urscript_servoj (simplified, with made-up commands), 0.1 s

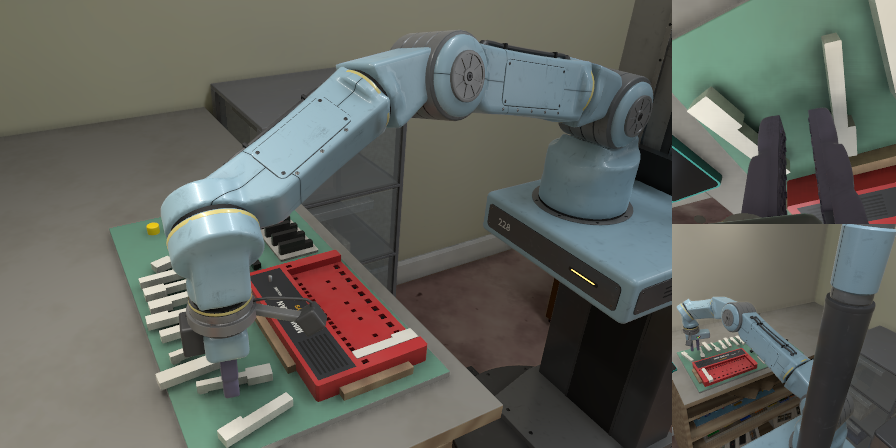R joints -8 69 13 44 -36 81 5, 749 155 48, 0 0 -100, -18 -98 0, 14. Torso joints 523. Base. Camera 855 626 514, -39 -78 -49, -90 44 0
servoj([-0.1473, 1.2019, 0.2221, 0.7685, -0.6237, 1.4059, 0.0925])
rq_move(205)
set_torso([0.523])
set_base([0.000, 0.000, 0.0000])

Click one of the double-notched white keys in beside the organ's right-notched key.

servoj([-0.1382, 1.1531, 0.2209, 0.8068, -0.6213, 1.4181, 0.0838])
